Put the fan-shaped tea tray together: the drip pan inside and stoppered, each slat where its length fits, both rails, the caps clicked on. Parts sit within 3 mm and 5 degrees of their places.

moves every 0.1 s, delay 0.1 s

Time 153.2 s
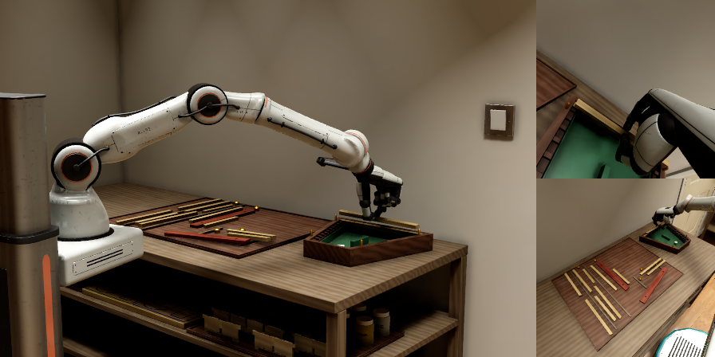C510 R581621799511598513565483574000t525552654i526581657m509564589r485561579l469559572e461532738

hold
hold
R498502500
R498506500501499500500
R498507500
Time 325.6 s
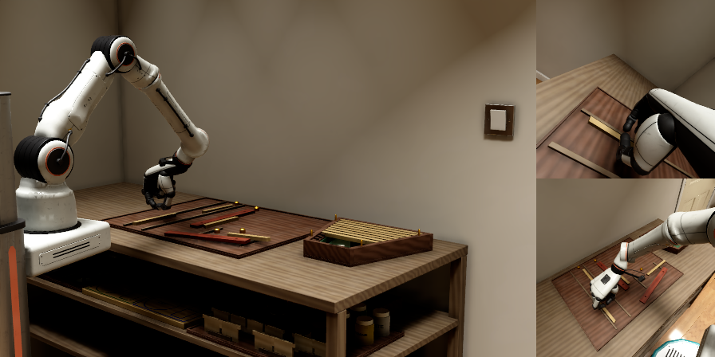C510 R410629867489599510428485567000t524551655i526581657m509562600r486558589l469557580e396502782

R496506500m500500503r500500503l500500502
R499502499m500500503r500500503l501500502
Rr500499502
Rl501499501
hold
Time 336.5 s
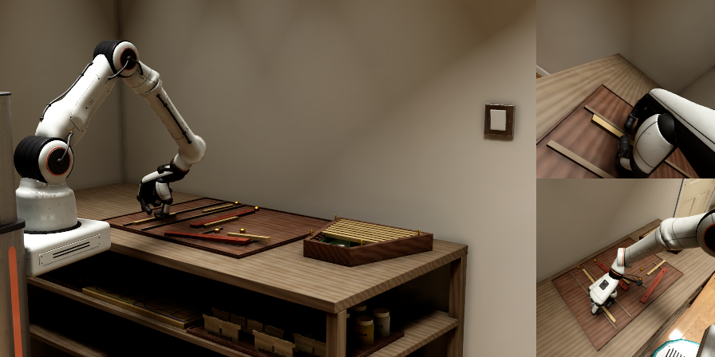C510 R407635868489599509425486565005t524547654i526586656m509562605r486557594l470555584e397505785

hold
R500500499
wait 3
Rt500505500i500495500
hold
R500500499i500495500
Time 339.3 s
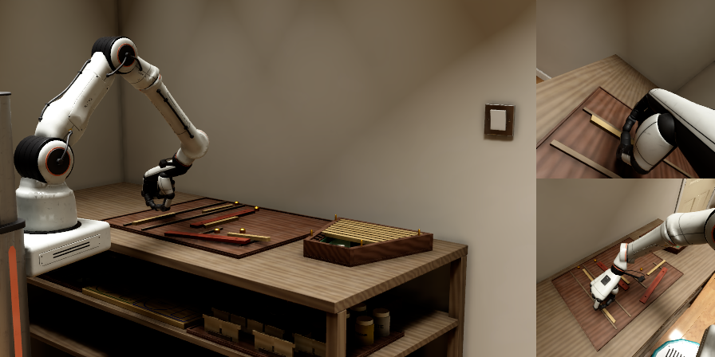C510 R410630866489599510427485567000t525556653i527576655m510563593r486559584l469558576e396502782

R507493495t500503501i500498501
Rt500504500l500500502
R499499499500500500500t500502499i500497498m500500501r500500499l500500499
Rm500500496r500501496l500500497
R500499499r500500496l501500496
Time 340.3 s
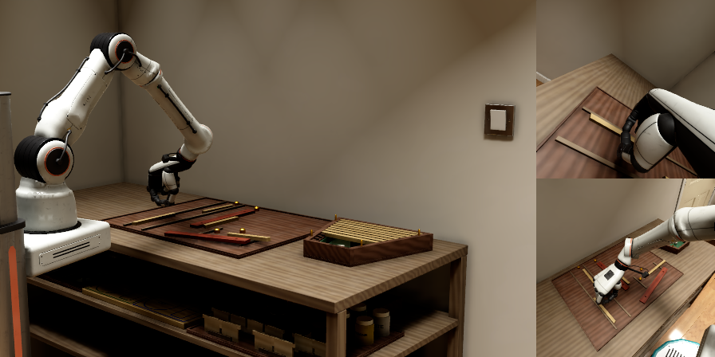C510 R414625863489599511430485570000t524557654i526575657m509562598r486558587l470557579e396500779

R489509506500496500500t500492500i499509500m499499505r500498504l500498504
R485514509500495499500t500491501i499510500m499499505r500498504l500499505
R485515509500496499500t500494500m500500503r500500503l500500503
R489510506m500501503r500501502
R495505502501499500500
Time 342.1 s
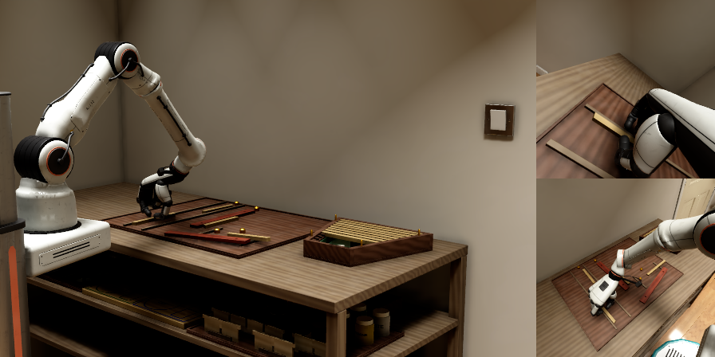C510 R407637868489599509425485565005t524547654i526586657m508562606r486557593l469555584e397506786

hold
Rt500506500i501495500
R500500499
Rt500505500i501495500
Rt500498500i500495500
Rt500498500i500495500
Rt500500499i499499499m500500499
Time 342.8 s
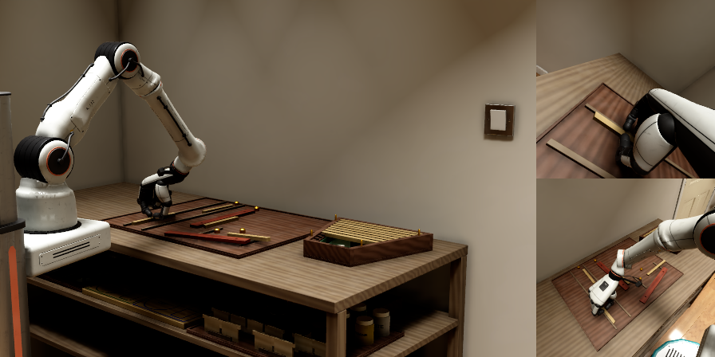C510 R407637868489599510425485565000t524551655i526580657m508562606r486557593l469555584e397506786

Rt501504498i500499498m501500496r500501497l501500497
Ri500499498m501499495r500500496l501501496
Rt500506499i500497499m500500495r500500496
Ri500496499m500500495r499500496l501501496
Rt501505498m500500496r499500496
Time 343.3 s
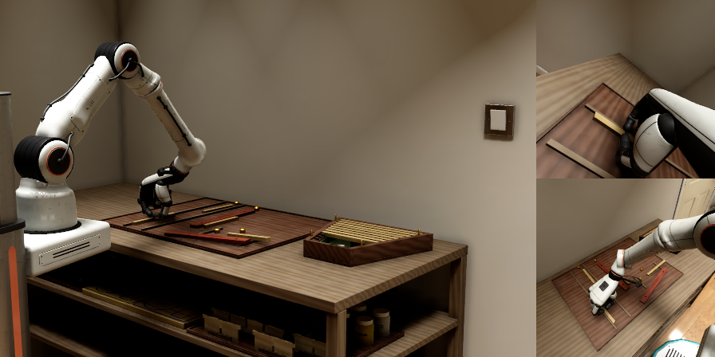C510 R407637868489599510425485565000t524551655i526580656m509562600r486557589l470556580e397506786

Rm500500496r500501496l501501497
Rm500500496r500501496l500501497
Ri501496498m500500496r500501496l500501497
Rm500500496r500501496l500501497
hold
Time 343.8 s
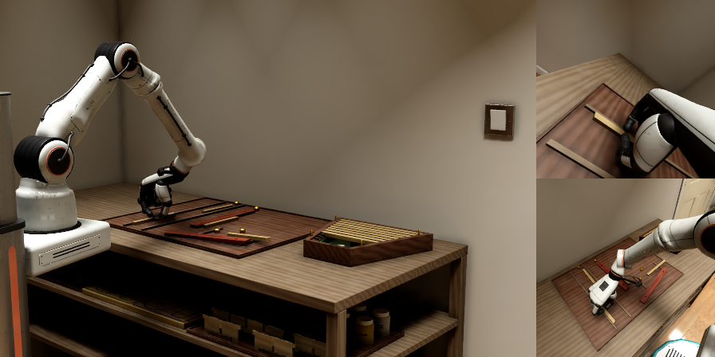C510 R407637868489599510425485565000t524551655i526580657m509562593r486558583l469558575e397506786

Rt500505498m500501497r499502498l500501498
hold
hold
R500496500m500501499r500502499
R500490499
R504481497500501500500i500496499
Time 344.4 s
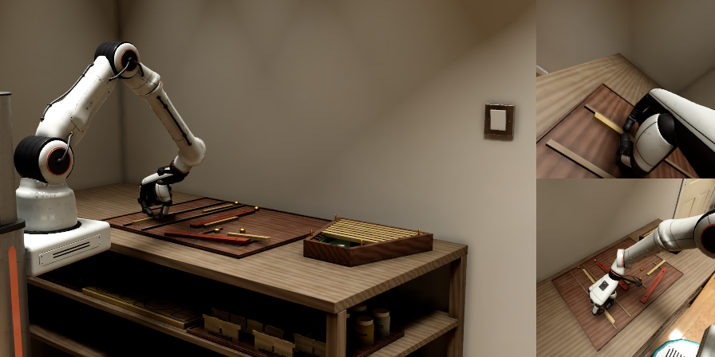C510 R407636868489599509425485565000t525553654i527577655m509563589r486561580l469559573e397506786

R510475492500503500500t500503499
R520472486500506500500t500498502i500502502m500499504r500499503l501499502
R517482488500505501500t500502502i500499502m499498517r500496514l501496512
R507494495500502501500t500503501
Rt500505500
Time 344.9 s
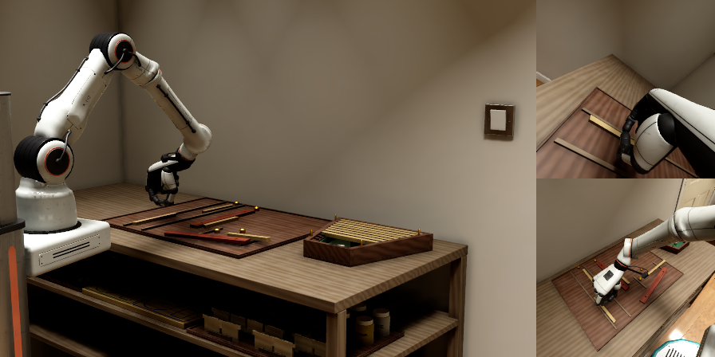C510 R413625864489599511430484570000t524556655i527576657m509561600r486558589l470556580e396500779

Rt500502499i500497498m500501502r500500502
Rt500502499i500496498m500501497r500500497l501501498
Rm500500496r500500496l501501496
Rm500500495r500500496
Rm500500496r500501496l500501497
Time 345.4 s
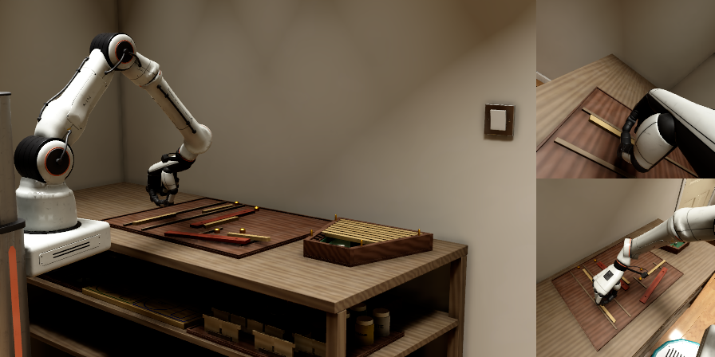C510 R413625864489599510430485570000t524557655i526575657m509562602r486557590l470556581e396500779

Rm500500496l500501498
R500499499i501498499r500501498l500500498
Rt501501499i501499499
Rt499493503i499507503m499500502r500500501l501499501
Rt496480507i496522507m500499505r500498504l500500502
R500499499499500499500t496472509i495530509m500500508r500498505l500500502
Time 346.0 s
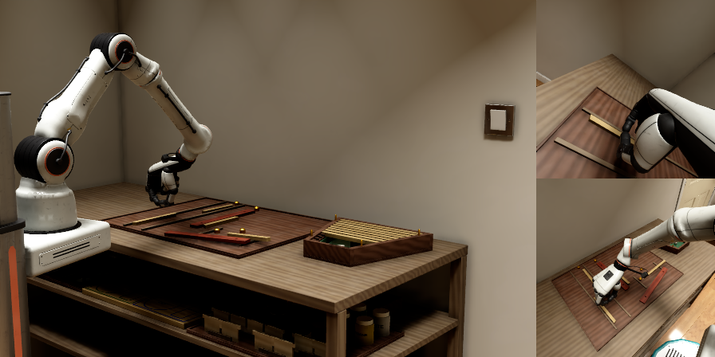C510 R413625864489599510430485570000t524553656i526579659m508562598r486558588l470556579e396500779

R499499499498500498500t496477507i496524506m500499505r500499504l500500502
R499499500498499497500m500501503r500500503l500500502
R499499500498499497500i499503500l500500502
R500499499497499497500l500500502
R500499499497499496500
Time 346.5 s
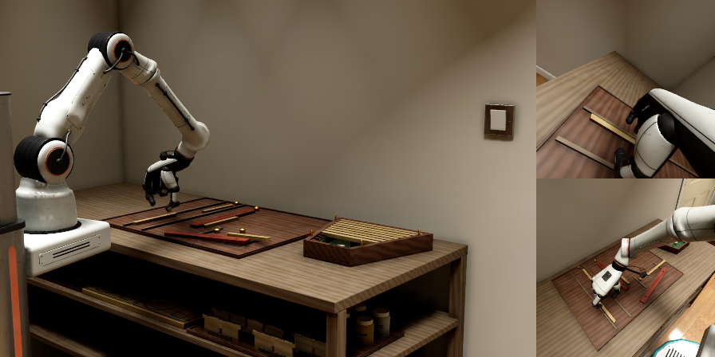C510 R413625864492599507429490569037t519526665i521607667m509562605r486557593l469556582e395499779

R499499499496498495500t502500500l501499502
R498500499496498495500
R499502500496499496500
R500503500497499496500
R499504499498499497500
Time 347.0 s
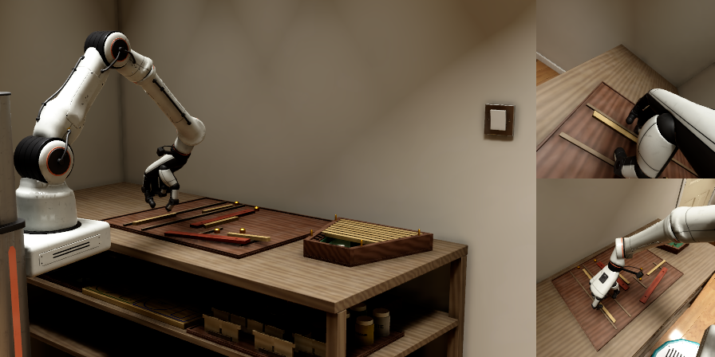C510 R414626864501600499426501568036t521527665i521607666m509562605r486556593l470555585e392498780

R499505499498499497500
R500505499
R500503499499500499500
R499502499499500499500
hold
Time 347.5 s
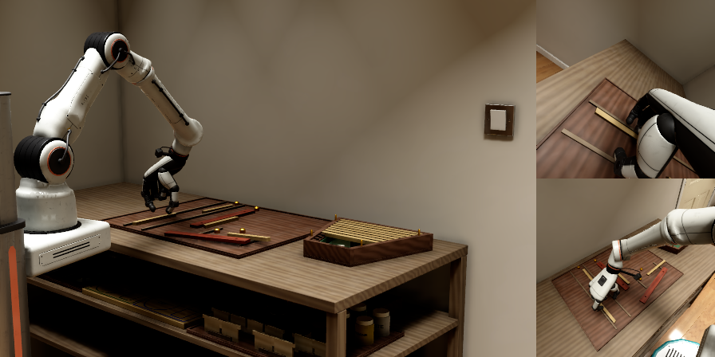C510 R414629863505600496426506567036t521527665i521607666m509562605r486556593l470555585e391499782

hold
R500499499
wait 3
R500500499
R500501499
R499503499
R499504499
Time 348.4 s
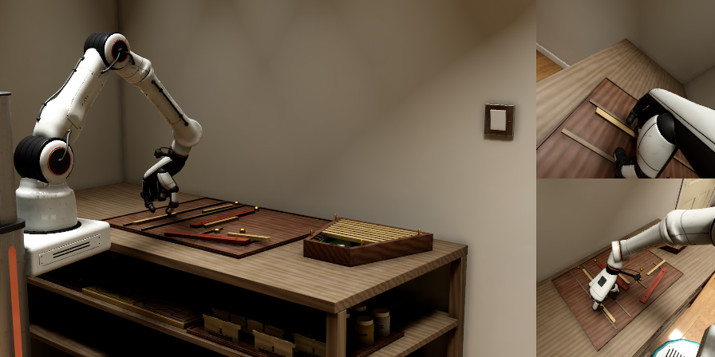C510 R413629863505600495426507567036t521527665i521607666m509562605r486556593l470555585e391499782

R499504499
R500504500
R500504499
R500504499
R500504499
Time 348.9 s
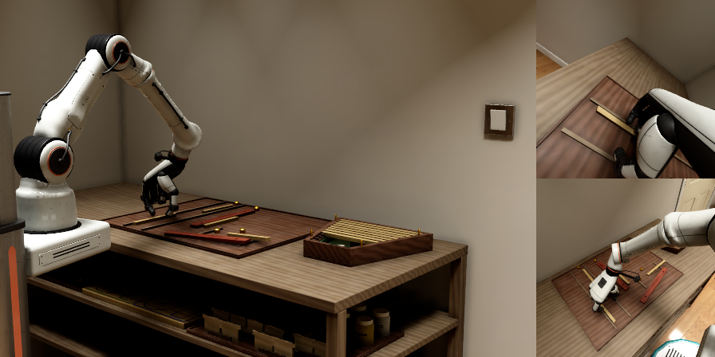C510 R413632864505600495426507567036t521527665i521607666m509562605r486556593l470555585e392500783

R500504499
R500503499
R500499499
R500500499
hold
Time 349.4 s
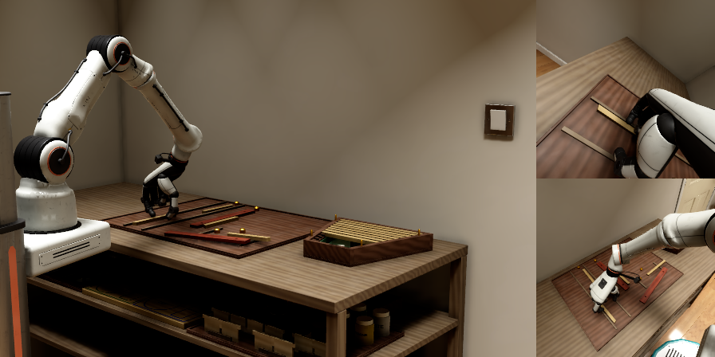C510 R413634864505600496426506567036t521527665i521606666m509562605r486556593l470555585e392501784

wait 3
R502501497
R504501495
R505501493
R506500493
R505500495i501500501
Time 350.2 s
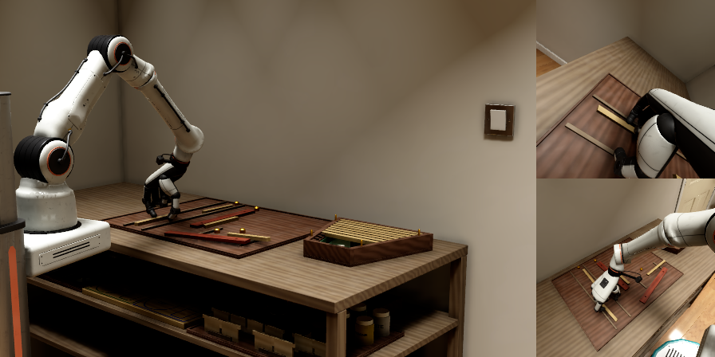C510 R415634862505600496426506567036t521527665i521607666m509562605r486556593l470555585e393501784

R503499497
R501499498i501499500
Ri500499499
hold
hold
R500498499t502505490i501495490
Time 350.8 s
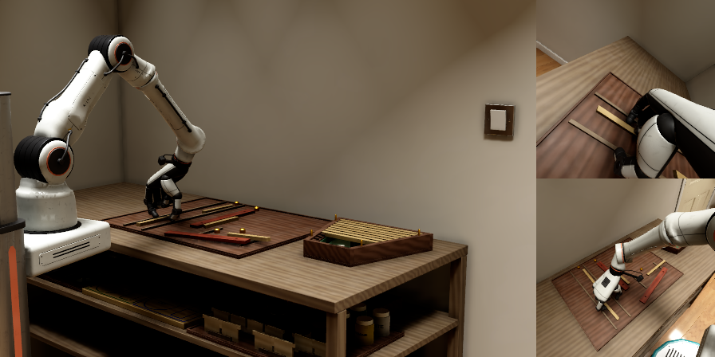C510 R416634861505600496426507567036t521527665i522606666m509562605r486556593l470555585e394501783

R500496499500499500500t503511489i502490490
R499495500t502511492i502489493
R498496501t501508498i501490499
R496497502501500501500i501489500
R494498503t501503500i501495500
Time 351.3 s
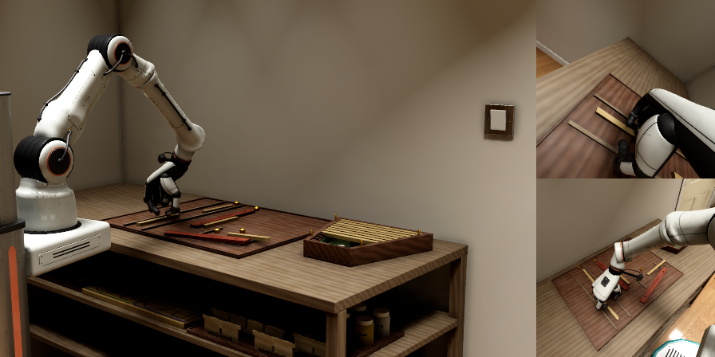C510 R416633861505600496425507566018t524539655i524594657m509562605r486556593l470555585e393501783

R492499504502500502500t501503500i501495500
R491499505502500503500t500503500
R492500505502500502500t500503500
R493499504502500502500t500504500
R495499502t500504500
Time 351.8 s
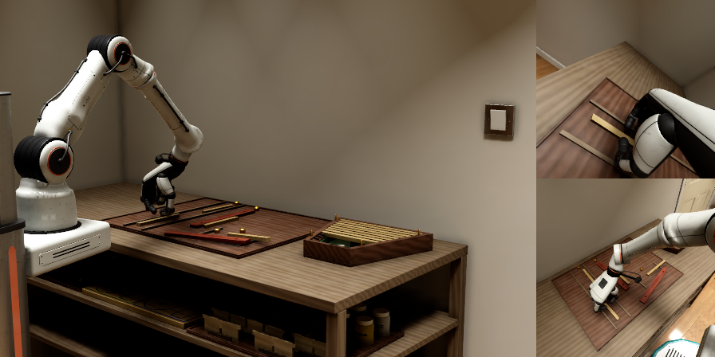C510 R411633864501600499425502566009t524544655i525586657m509562605r486556593l470555585e393501784

R497499501501500501500t500501499i500497499m500500499r500501499l500500499
Rt500501500i500499500m500500501r500501500l501500500
Rt500501499i500498499m499500500l501500500
Rt500502500i500501500m500500501l500500501
Rt500501500
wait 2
R501505498
